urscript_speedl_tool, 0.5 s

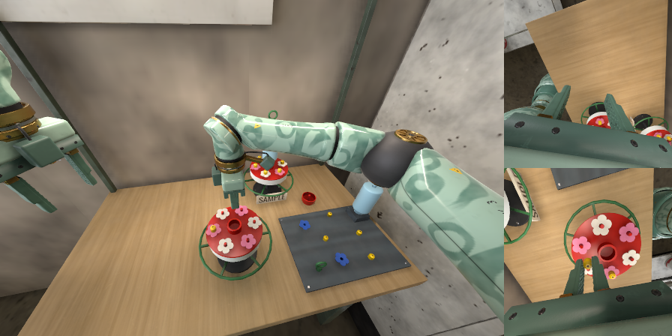R -47 353 306, 0 100 -1, 18 -1 -98, 14. L -339 226 220, 0 100 1, 31 -1 95, 60. Base. Head 0 38. Camera 542, 0 61 79, 100 0 0

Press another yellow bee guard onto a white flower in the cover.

speedl(in_tool([-0.049, -0.011, 0.025, 0.00, 0.00, 0.00]), a=5) # right
rq_move(254) # right
speedl(in_tool([0.000, 0.000, 0.000, 0.00, 0.00, 0.00]), a=5) # left
rq_move(117) # left
set_base([0.000, 0.000, 0.000])
set_head([0.00, 0.00])
